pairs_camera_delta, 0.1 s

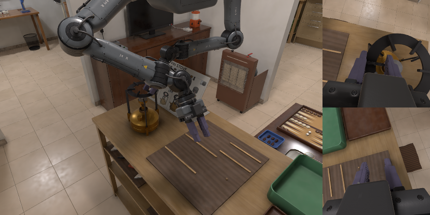R 143 101 777, 38 93 1, -83 35 -43, 34. L -62 -89 1114, -47 88 10, -66 -43 61, 40. Base. Camera 854, -2 -81 -59

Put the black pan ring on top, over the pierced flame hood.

R: position x=+0 y=+0 z=+0 | L: position x=-3 y=+0 z=+1 rotation rx=+0.4 ry=-0.2 rz=+0.3 grip=-10 | base forward=+0 left=+0 turn_left=+0.0
